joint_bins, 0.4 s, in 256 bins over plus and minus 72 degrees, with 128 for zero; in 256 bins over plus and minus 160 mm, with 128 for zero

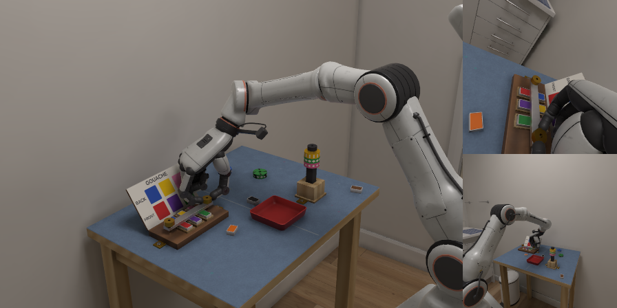R joints -4 29 81 18 76 -110, 671 181 36, -1 0 -100, 21 98 0, 7, tips 23 44 153, 25 85 155, 9 61 100, -14 57 89, -30 57 80. Torso joints 340. Camera -341 874 739, 72 -56 -42, -62 -78 -3

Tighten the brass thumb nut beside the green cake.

127 119 142 136 104 155 0 129 131 128 129 125 128 128 128 124 128 129 124 127 129 126 128
